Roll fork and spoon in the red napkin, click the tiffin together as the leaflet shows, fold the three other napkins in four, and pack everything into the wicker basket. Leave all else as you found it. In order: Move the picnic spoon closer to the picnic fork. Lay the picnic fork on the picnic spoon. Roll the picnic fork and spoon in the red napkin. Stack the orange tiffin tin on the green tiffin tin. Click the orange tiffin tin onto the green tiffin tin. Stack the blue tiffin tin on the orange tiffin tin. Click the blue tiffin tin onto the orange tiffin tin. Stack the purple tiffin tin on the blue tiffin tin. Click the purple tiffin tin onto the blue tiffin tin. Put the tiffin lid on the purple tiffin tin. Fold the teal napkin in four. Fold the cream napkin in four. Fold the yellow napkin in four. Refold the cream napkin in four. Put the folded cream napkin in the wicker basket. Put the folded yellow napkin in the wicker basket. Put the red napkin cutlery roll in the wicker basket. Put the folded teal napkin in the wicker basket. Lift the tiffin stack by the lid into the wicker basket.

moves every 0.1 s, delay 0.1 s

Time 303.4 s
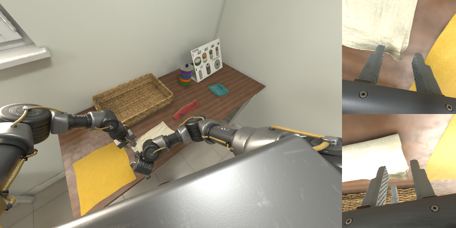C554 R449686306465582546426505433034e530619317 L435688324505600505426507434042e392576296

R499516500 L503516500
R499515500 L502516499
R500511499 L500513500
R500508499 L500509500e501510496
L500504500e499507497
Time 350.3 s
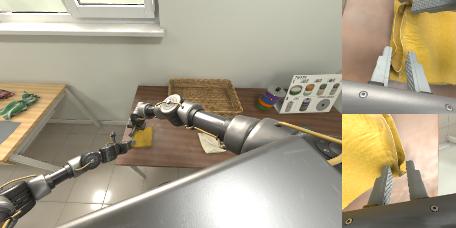C554 R433693354465592515407464503022e504593322 L433692333526574562595469497022e373615248

R490498500501500507500 L487498500e494495497
R490497500501500507500 L487496501e493494497
R492494500500500506500 L490493500e493494497
R493490500500500505500 L493489500e492493498
R495485500500500504500 L496487500e493492499
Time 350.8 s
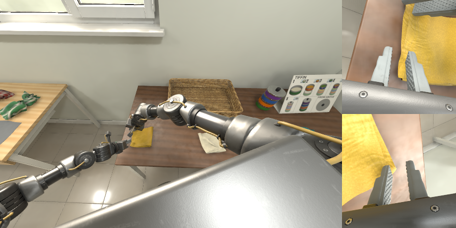C554 R428691354454588515412453503022e507595323 L427690333526574562595469497022e370612246

R497484500500500503500 L497488500e494493499
R499489501500500502500 L499492501e496496499
Le499499500
R500499500
L500500499
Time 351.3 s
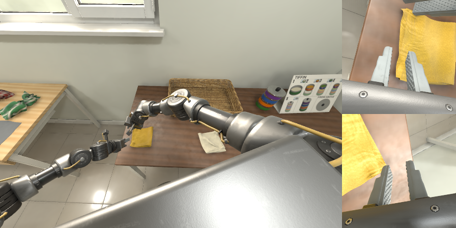C554 R427686354451586516413450503022e511592327 L426686333526574562595469497022e367610246

R502500499500501500522 L500500499500500500522
R511495498498504498500 L500499500
R521490496495507497500 L501498500498500501500
R531484494493511496500 L502497500496501502500
R538482492492513494500e528482523 L503496500496501503500
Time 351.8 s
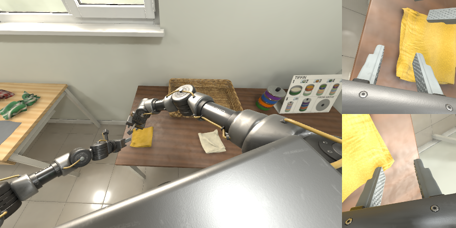C554 R433683353455588515413453512044e516590332 L426686333525576560595470497044e368609246

R540481492491514493500 L503496501496501503500
R539482491491515493500 L503496500496501502500
R539485491491515493500 L502496500496501503500
R538489491491515494500 L503497500495501503500
R537493492491516494500 L504497501495501503500
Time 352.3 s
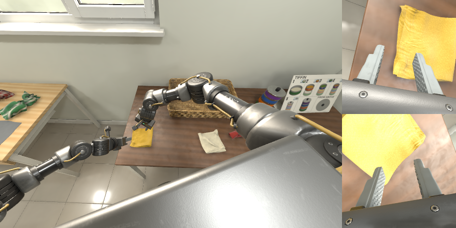C554 R454674349469594511415467542044e531582342 L427684333522581554597475498044e368607251

R536496492492516495500 L505496502495501503500
R534497492494517496500 L505497501495502502500
R534498492495518497500e523499505 L504497501496501503500
R534498492496518497500 L505497501496501503500
R533498493496517497500 L505497501496501503500
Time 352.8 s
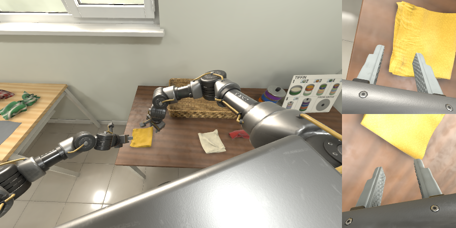C554 R473672344479597508432479570044e544582345 L430682333519587546598480497044e371605258

R533499493496517498500 L505498502495501502500
R533499494496518498500 L506498502495501502500
R532498493496518497500 L506498502496501503500
R531498493496517497500 L507498501496500503500
R530499493496517498500 L508498502495500503500
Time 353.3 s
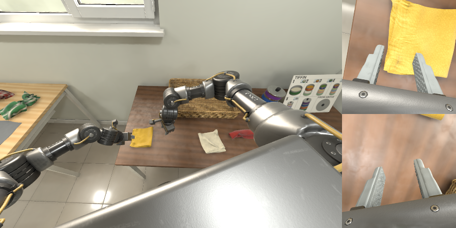C554 R491670340485599507458487590044e556583346 L432681334516591539599484497044e374603266

R530500493496518498500 L509498503495501503500
R530500494496518497500e519496501 L510498503495501503500
R529499494496518497500e517492502 L510498503496500503500
R527499494496517498500e516489502 L510498503496500503500
R526499494496517498500 L511498503495500503500
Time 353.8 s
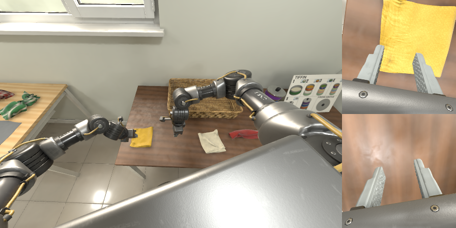C554 R508670336492600504493496600044e570580346 L438680336510595530599490498044e383601276

R525499495496518498500 L512498503495500503500
R525500495496518498500 L513498503496501503500
R524501496498518498500 L513499504496501503500e518494517
R522502497500518498500e514495499 L512499504495500503500
R522503497500518498500e513491500 L512499503495500503500
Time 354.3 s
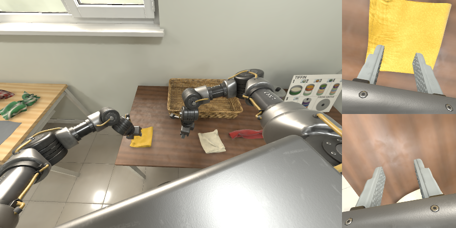C554 R520670334496600501523500597044e578580345 L444679338506597523600495497044e391600284

R522504497500517498500e514495498 L512499503496500502500
R522505497500518499500e516501495 L512499503496501502500
R521506496501518499500 L512499503496501503500e521491516
R521507497501518498500 L512500503495500503500e522489516
R521508498500518498500 L512501503496500503500e522489515
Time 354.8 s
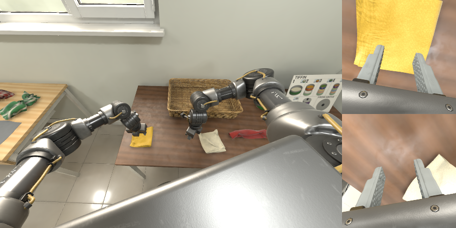C554 R532673333499600503554498584044e586579343 L451679339501599515600499497044e402596292

R520509497500518499500 L513503502496500502500e522490513
R519510497500518499500 L512503502496500502500e522490512
R518510497500518498500 L512505501496500502500e524494510
R518511497500518498500 L512507502497500502500
R517511498501518499500 L512507502497500502500
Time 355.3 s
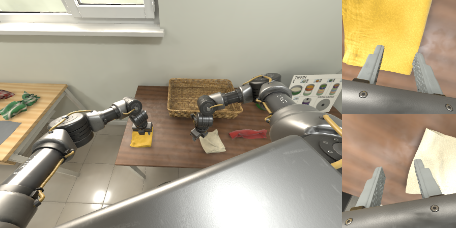C554 R544679331503600502582496558044e595582339 L458681341497600507600504497044e417592299

R516512499501518499500 L511508501497500502500
R516512499501518498500 L511508501497500502500
R515512498500517499500 L511508500497499501500
R512510499500514499500 L509506500497500501500
R508507499500510499500 L506504501
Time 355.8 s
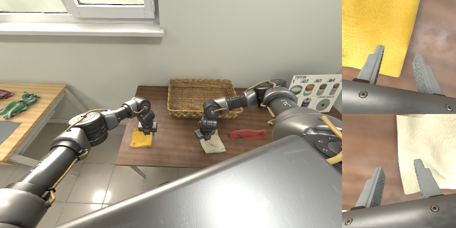C554 R551685330506600502595494531044e600585335 L463685341494600501600506497044e428592300

R503504500500506500500 L503502500
R500501500500502500500
hold
hold
R500509499 L500510501
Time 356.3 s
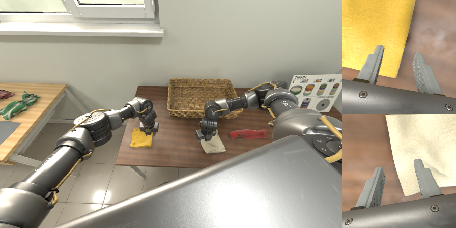C554 R553686330507600501597493524044e601586334 L465686341493600500600507497044e432593301

R500518499 L500519502
R501522499 L500522501
R500520500 L499519501
R500512499 L499512500
L500504500
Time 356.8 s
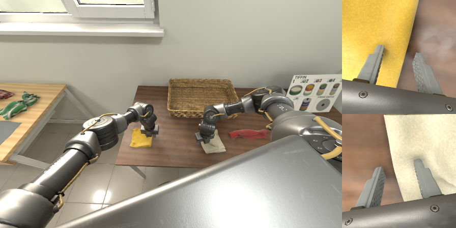C554 R553695330507600501597493524044e599591332 L464695341493600500600507497044e437596299

hold
R500500500
hold
R500501500 L500501500
R500502500 L499502500
R500502500 L500503500
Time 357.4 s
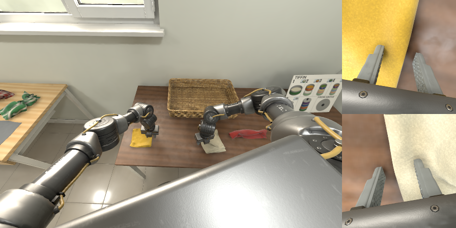C554 R553696330507600501597493524044e599592332 L464696342493600501600507497044e438597298

R500502500 L500503500
R500502500 L500503500
R500502500 L499502500
R500502500 L499503500
R500503500
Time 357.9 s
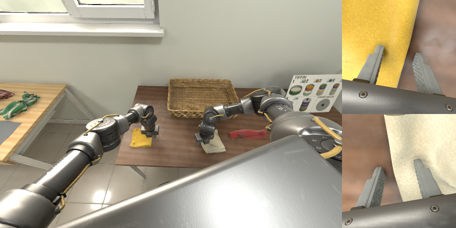C554 R553697330507600502597493524044e599592332 L464697342494600501600506497044e439597298

hold
hold
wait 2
R501502500500500499495 L498503500500499501495
R502502500 L497503500
R504502501 L495502500
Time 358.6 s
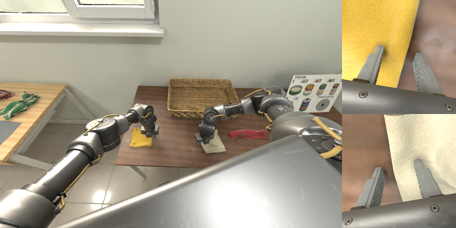C554 R553697331506600502597494524043e599592332 L464697342494600500600506497044e439597298

R505502501500500499495 L494502500500500501495
R506502502 L493502500500500501495
R506502502500500499495 L493502500500500501495
R507502502 L493502500500500501495
R506502501500500499495 L494502500500500501495
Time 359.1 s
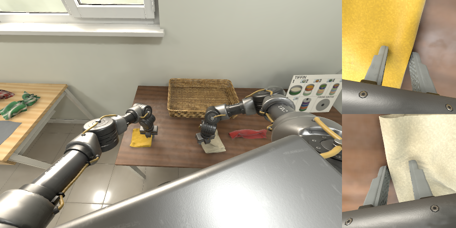C554 R554697331506600501597494525030e601592332 L462697342494600500600506497030e437598298

R506502501 L494502500500500501495
R505502501500500499495 L494502500500500501495
R505502501 L494502500500500501495
R505502501500500500495 L495502501500500500495
L496502501500500500495
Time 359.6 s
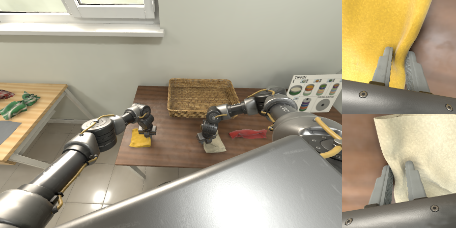C554 R557697331507600502597493525015e602591331 L460697342493600500600507497018e435598298

R502502501500500500495 L498503500500500500495
L499503500500500500495
R501503500500500500496
L499502500499500500496
hold
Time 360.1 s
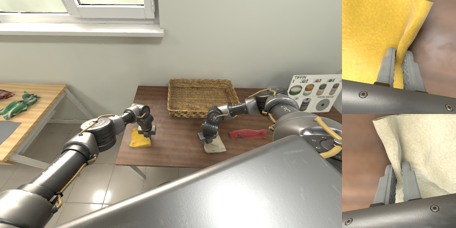C554 R557697332506600502597493525011e603591331 L459697342493600501600507497012e435598298

L500503500500500500500
R501502500500500500497
R501502500500500500504 L500503500500500500497
L500503500500500500497
L500503500500500500504
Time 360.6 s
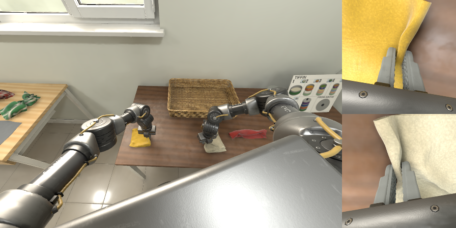C554 R558697332506600502597493525011e603591331 L459697342493600500600507497012e435597299

hold
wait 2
R501496500 L499497500
R502490501 L498490500
R502483501 L497483500500500499504
R503478501 L496478500
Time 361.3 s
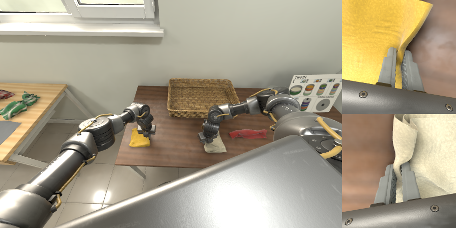C554 R558695331506600502597493525010e604590330 L459695342493600500600507497010e433597298

R504476500500501499500 L495476499500500500500
R505476501 L494476499500500501504
R506477502500500499500 L494477500
R507478502 L492478501499500501500e488484505
R508478501500500499500 L492477501e489480507
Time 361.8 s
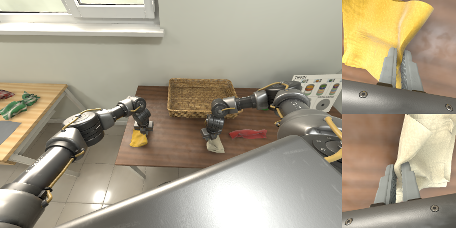C554 R561682332507600502597493524010e609583331 L456683342493600501600507497009e424591300

R508477502 L492477500e489479507
R506477502 L495477499e489478506
R505477501 L496477499e491478506
R504477501499500501500 L496477500500500499500e489477505
R504477501e507479500 L497476500e490476505
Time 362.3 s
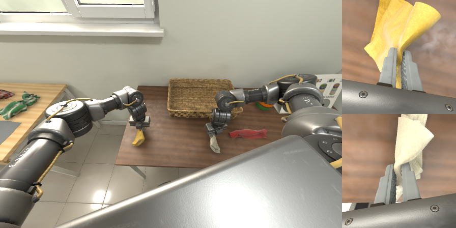C554 R564670333508600502597492524010e613575331 L453670342492600500600508497009e417580304

R503477501500500501500e505476502 L498476499500500499500e490475504
R503477500500500501500e505476501 L498477499500500499500e492476504
R503481500499500501500e505481500 L499482500499500498500e495481503
R501487500e503487500 L500487500e497485502
R501494500e502494500 L500493500
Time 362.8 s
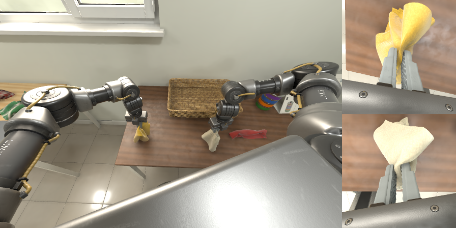C554 R566658334505600502597494524010e617563331 L452658342494600500600506497009e413567306

R500498500e499497501
hold
L500500500
hold
hold
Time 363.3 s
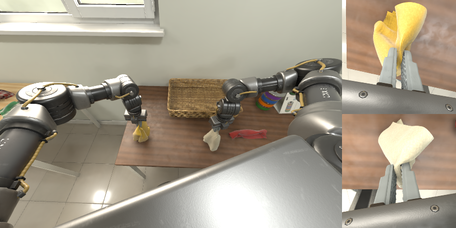C554 R566656333505600501597495524010e617562331 L452656342495600500600505497009e412565306

hold
hold
hold
hold
hold
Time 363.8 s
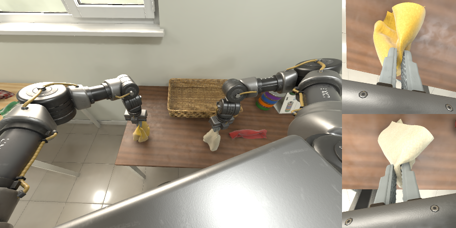C554 R566656333505600501597495524010e617562331 L452656342495600500600505497009e412566306

hold
hold
hold
hold
hold
hold
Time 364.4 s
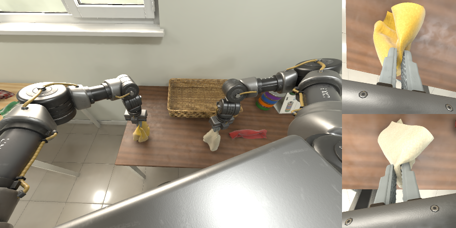C554 R566656333505600501597494524010e617562331 L452656342495600500600505497009e412566306

R495497502500496500500 L498497501501503500500
R490494504501492500500e490494508 L496494501501506501500e498490501
R484492506501489500500e483489513 L493492501500508501500e497482501
R481490507501487499500e480489515 L492491501500509501500e497479501
R480489507501486499500e477489515 L491490502501510501500e497478501
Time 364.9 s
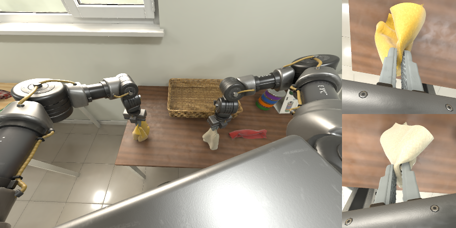C554 R562654335505600503594494534010e613559334 L450654343494600501599506489009e412561307

R480490507501486499500e478486515 L491490502501511501500
R481490507501486500504e479488511 L492490501500511500500
R481490507501485500500e482489510 L492490501500510500500
R480490508501485500500e482491510 L492489502501510501500
R480490508501486499500 L492490501501511501500
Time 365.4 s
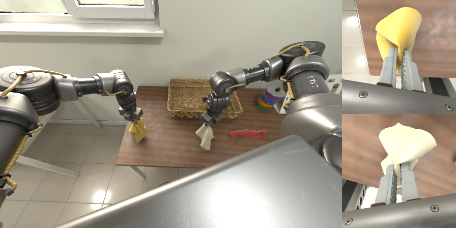C554 R552649339505600506581492558009e602553341 L446649344493600503595507470009e409553306

R480489507501486499500e479488509 L492489502501511501500
R480490507501486499500e477482509 L492490502500511501500
R480490507501486500500 L492490502500510501500
R481490507501486500500 L492491502501510501500
R481490507501486500500 L492490501501511501500
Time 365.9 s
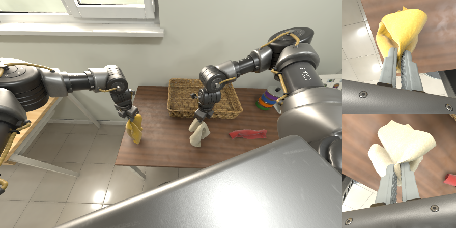C554 R541644343504599509563490577009e591546346 L441644345492600506587510452008e406548305

R481490508502486499500 L492490501501511501500
R480490507502485499500 L493490502501510501500
R480490507501485499500 L492490502501510501500
R480490507501486500500 L492490502500510501500
R480490507501486500504 L492490502500511501497
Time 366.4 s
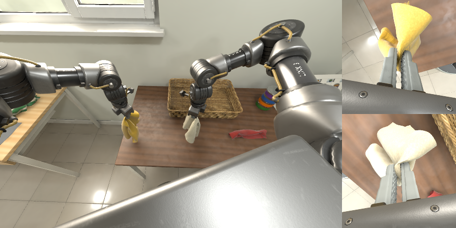C554 R531638347503599512539488591009e582543348 L437638346492599510576512436003e401543303

R480490507501486500500 L493490501501511501500
R480490507501486499500 L492489501501511501500
R480490507501486499497e483488501 L492490501500510501500
R480489507501485500500e485489500 L492490502500510501500
R481489507502486500500 L492490502501511501500
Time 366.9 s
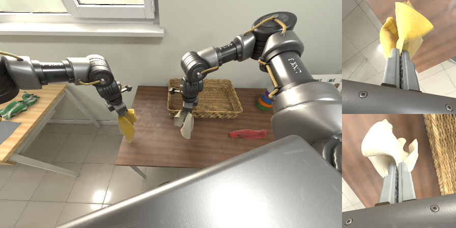C554 R519633351500599514514486598002e573538349 L433633347493599512561514422002e398537301

R481490507502486500504 L493489502501511501504
R481490507501486499500 L493490501501510501500
R480490507501486499500 L492490502501510501500
R480490507501486500500 L492490502501511501500
R480490506501486500500 L492490501500510501500
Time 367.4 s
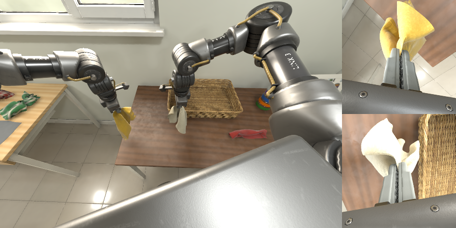C554 R509627355497599516487484598002e565534350 L429627348493599515544516412002e394533299

R484492505501488500500 L494492501500508500500
R489494504501491500500 L496495501500506500500
L498497500
hold
hold
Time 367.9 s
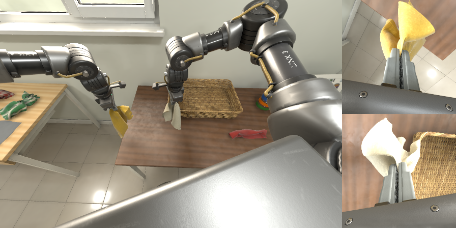C554 R502623358494598517469482593002e562532349 L426623348495599516532517407002e392530296

hold
L500500500500501500500
L500500500
hold
B500500498
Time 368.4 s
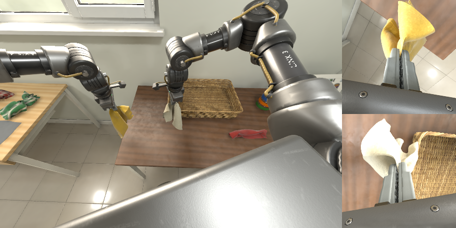C554 R502623358494598517469482593002e562532349 L426623348495599516531517406002e392530296

B500500493
B500500485
B500500477
B500500470
L502500501 B500500463
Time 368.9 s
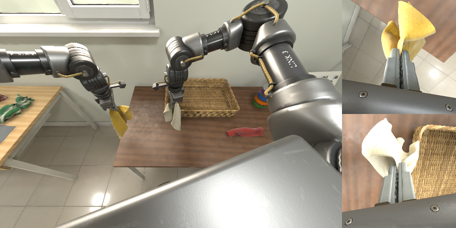C554 R502623358494598517469482593002e562532349 L426623348495599516531517406002e392530297

B500500456
B500500450
R501499500 L501499500 B500500444
B500500440
R502500499 B500500435
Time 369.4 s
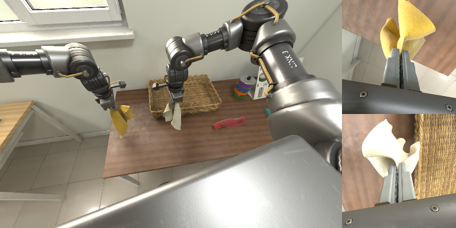C554 R502623358494598517469482593002e562532349 L426624349495599516531517406002e392530297

B500500429
B500500426
B500500424
L501500499 B500500420
B500500418
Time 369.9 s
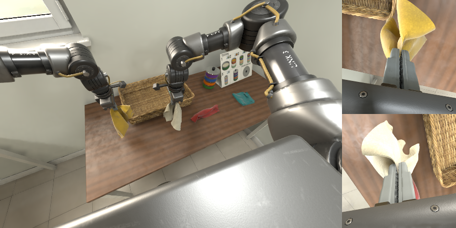C554 R502623358494598517469482593002e562532349 L426623349495599516531517406002e392530297

R501499500 B500500416
L501499500 B500500416
B500500416
B500500417
B500500419
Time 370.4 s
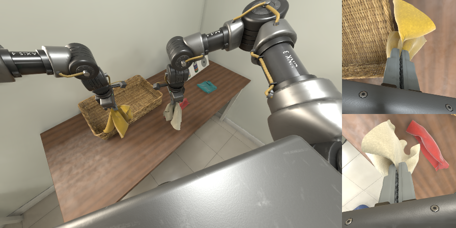C554 R502623358494598517469482593002e562532349 L426623349495599516531517406002e392530297

L499499499501500500500 B500500421
B500500425
B500500428
R499500499 L500500499 B500500432
B500500436
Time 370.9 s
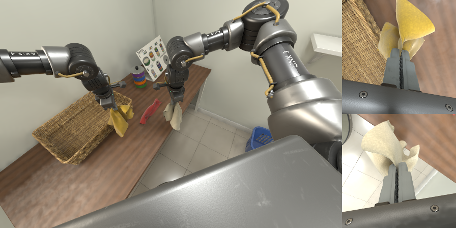C554 R502623358494598517469482593002e562532349 L426623349495598517531517407002e392530297

B500500441
B500500446
L499500499 B500500453
R499499499500500499500 B500500459
B500500467
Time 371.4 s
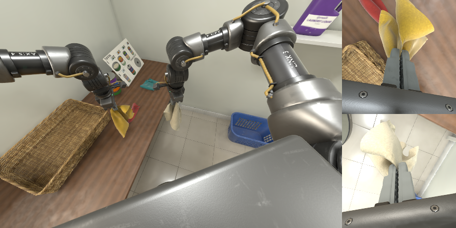C554 R502623358494598517469482593002e562532349 L426623349495598517531517407002e392530296

B500500474
R498500500 L499499499 B500500481
L499499499 B500500488
L498500499 B501500495
B509500499
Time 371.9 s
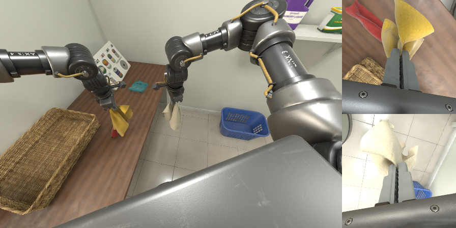C554 R502623358495598517469483593002e561532349 L426623349495598517531517407002e391530296

L499500499 B523500500
R498501502 B536500500
B545500500
B547500500
B543500500
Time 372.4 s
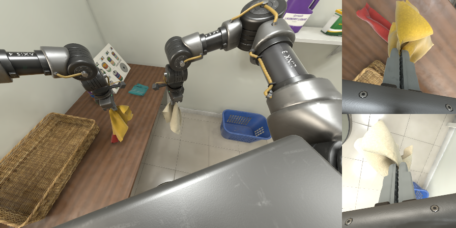C554 R502623358495598517469482593002e561532350 L426623349495598517531518407002e391530297

B531500500
B516500500
B504500503
B502500510
B504500519
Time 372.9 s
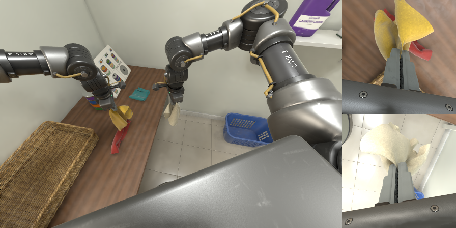C555 R503624355495599516469483594002e563531345 L427624346495599516531517406002e392529291

L500499498 B506500529
R496503506 L496504506 B509500537
R495505509 B512500546
R496503505 L496504504 B513501553
B514501560
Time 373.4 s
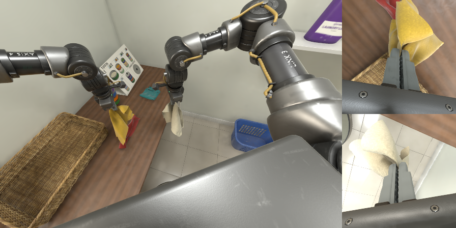C554 R502623358495598517469483593002e561532349 L426623348495598517531517407002e391530296

B516501565
B517501570
L499500500500499500500 B518501575
R499502503 B519501578
B519501579
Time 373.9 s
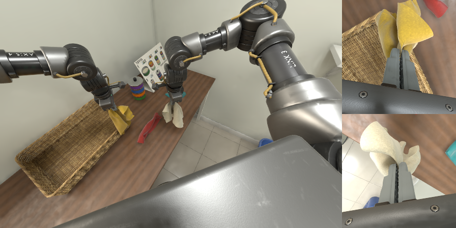C554 R501623358495598517469482593002e560532350 L425623348495598517531518407002e391530297

R499500499500499500500 B519502580
R499498497 B520502581
B520502580
B519502578
B518502575
